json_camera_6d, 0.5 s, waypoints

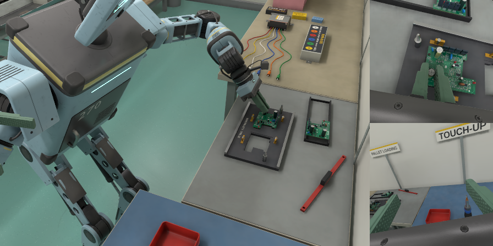R -301 37 625, 99 13 -5, -12 62 -78, 110. L 281 -53 1261, 60 76 24, -39 54 -74, 11. Camera 1624, 1 -79 -62
{"right": {"position": [-0.301, 0.037, 0.625], "rotation": [0.072, -0.774, -0.629, -0.116, 0.619, -0.776], "gripper": 0.110}, "left": {"position": [0.281, -0.053, 1.261], "rotation": [0.696, -0.353, -0.624, -0.393, 0.540, -0.744], "gripper": 0.011}}

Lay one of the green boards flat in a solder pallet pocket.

{"right": {"position": [-0.301, 0.037, 0.625], "rotation": [0.072, -0.775, -0.628, -0.116, 0.619, -0.777], "gripper": 0.110}, "left": {"position": [0.280, -0.053, 1.265], "rotation": [0.699, -0.349, -0.625, -0.393, 0.542, -0.743], "gripper": 0.009}}
